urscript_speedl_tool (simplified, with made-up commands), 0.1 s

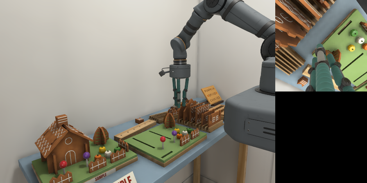R 203 250 906, 0 100 0, 61 0 -79, 28. Base. Camera 381, -1 19 98, 100 4 0

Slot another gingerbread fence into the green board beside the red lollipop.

speedl(in_tool([0.159, -0.172, -0.035, 0.01, 0.07, 0.10]), a=5)
rq_move(199)
set_base([0.000, 0.000, 0.00])
